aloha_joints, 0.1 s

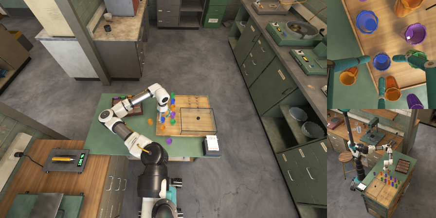R joints 74 31 97 116 -78 -97 79, 6 -594 84, 0 0 -100, -69 73 0, 56, tips 0 -34 200, 30 17 200, -29 18 199. Torso joints 438. Base. Head -88 58. Camera -18 -80 1050, 2 -52 -85, -100 -3 0
[1.300, 0.547, 1.692, 2.032, -1.364, -1.696, 1.377, 0.32, 0.000, -0.034, 0.200, 0.030, 0.017, 0.200, -0.029, 0.018, 0.199, 0.438, 0.000, 0.000, 0.000, -1.537, 1.013]

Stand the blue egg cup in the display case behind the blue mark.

[1.295, 0.542, 1.711, 2.032, -1.352, -1.683, 1.379, 0.32, 0.000, -0.035, 0.199, 0.030, 0.017, 0.200, -0.030, 0.018, 0.199, 0.438, 0.000, 0.000, 0.000, -1.536, 1.013]
